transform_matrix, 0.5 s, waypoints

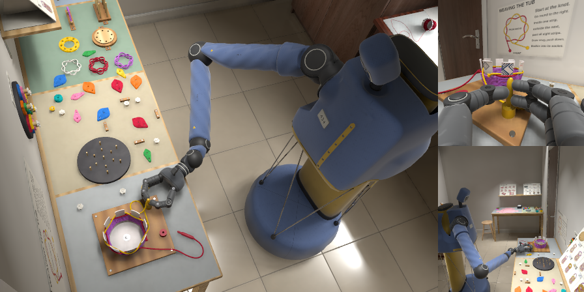R 850 -124 62, 93 36 0, 36 -93 -1, 3, tips 0 -15 159, 15 10 160, -15 10 160. Base. Camera 1092 486 1661, -33 -39 -86, -88 47 13
matrix: 0.000 0.359 0.933 0.850 -0.007 -0.933 0.359 -0.124 1.000 -0.007 0.003 0.062; gripper: 0.003; thumb: 0.000 -0.015 0.159; index: 0.015 0.010 0.160; middle: -0.015 0.010 0.160
base: 0.000 0.000 0.000

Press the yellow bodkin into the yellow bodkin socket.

matrix: 0.004 0.358 0.934 0.847 -0.002 -0.934 0.358 -0.124 1.000 -0.003 -0.003 0.060; gripper: 0.008; thumb: 0.000 -0.018 0.159; index: 0.015 0.013 0.161; middle: -0.015 0.014 0.161
